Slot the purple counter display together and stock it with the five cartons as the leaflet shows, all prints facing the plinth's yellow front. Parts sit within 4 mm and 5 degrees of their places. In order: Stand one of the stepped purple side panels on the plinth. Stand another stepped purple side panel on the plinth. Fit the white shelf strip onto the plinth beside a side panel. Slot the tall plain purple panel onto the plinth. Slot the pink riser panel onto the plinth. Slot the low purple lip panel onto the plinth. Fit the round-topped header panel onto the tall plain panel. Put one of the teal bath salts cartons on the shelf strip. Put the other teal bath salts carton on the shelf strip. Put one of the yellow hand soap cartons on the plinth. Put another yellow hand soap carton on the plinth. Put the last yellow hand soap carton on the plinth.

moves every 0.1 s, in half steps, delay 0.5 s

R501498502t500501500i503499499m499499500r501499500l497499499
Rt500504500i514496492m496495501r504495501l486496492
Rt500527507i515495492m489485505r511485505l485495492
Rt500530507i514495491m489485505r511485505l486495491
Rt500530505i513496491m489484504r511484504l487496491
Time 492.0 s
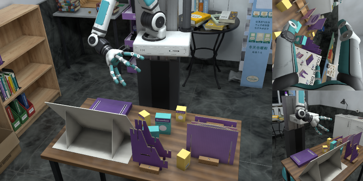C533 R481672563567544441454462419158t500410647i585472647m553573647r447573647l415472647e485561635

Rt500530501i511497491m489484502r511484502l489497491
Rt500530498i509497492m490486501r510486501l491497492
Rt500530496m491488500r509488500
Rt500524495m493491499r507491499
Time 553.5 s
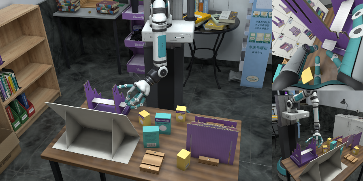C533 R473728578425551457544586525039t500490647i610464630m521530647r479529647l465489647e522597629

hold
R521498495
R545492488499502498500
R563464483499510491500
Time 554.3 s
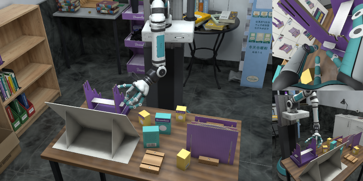C533 R475728577425551457544586524039t500490647i610464630m522530647r478529647l465489647e524597629

R559440442467534452500
R558458430465536454500
R555470425466538455500
R553472429468538454500
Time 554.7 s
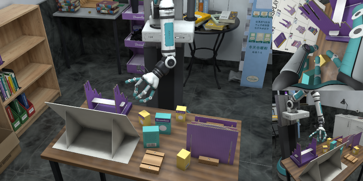C533 R488713574429561465561578513039t500490647i610464630m522530647r478529647l465489647e531585637

R551472433470538453500
R550468436471538452500
R550470439473538451500
R548470440476538448500
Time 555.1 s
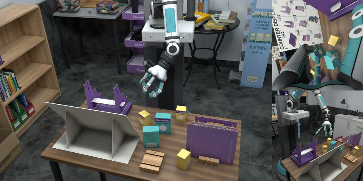C533 R503702559445576465584548474039t500490647i610464630m522530647r478529647l465489647e533576646

R547470441478540447500
R547472441479540449500
R545476442482540449500
R545478442483540448500
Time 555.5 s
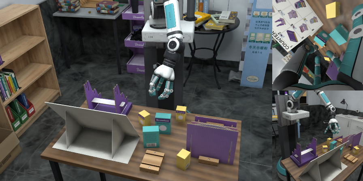C533 R514697546460584462583515446039t500490647i610464630m522530647r478529647l465489647e533576646

R545482442485540447500
R546484444488540448500
R546486446489540446500
R547486448491540445500
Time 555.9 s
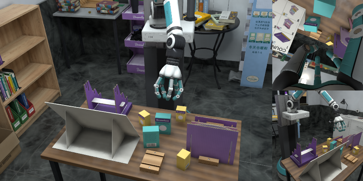C533 R525691532481588457561476424039t500490647i610464630m522530647r478529647l465489647e532578644

R548488450493540444500
R549494451496538445500
R549500451498536445500
R555516452499534447500
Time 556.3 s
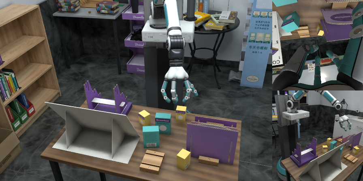C533 R537687518503587450516450415039t500490647i610464630m522530647r478529647l465489647e532584639

R558532454500530451500
R552544469500520468500
R537544484
R518526497
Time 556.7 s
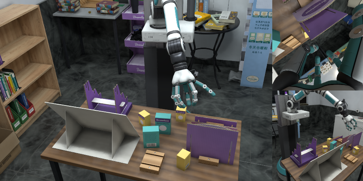C533 R548686506521580444470451418039t500490647i610464630m522530647r478529647l465489647e532591633

R505508504
hold
hold
hold
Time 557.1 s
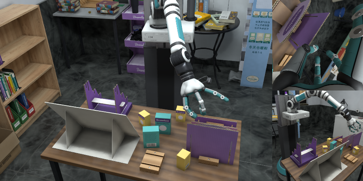C533 R559694498530574440447461425039t500490647i610464630m522530647r478529647l465489647e534601627

hold
R501506502
R506514498
R514526495
R521534495
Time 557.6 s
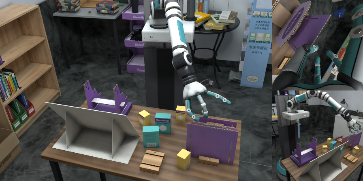C533 R560695498530574440448460425039t500490647i610464630m522530647r478529647l465489647e535602627

R524540496
R523538494
R523538494
R524536496
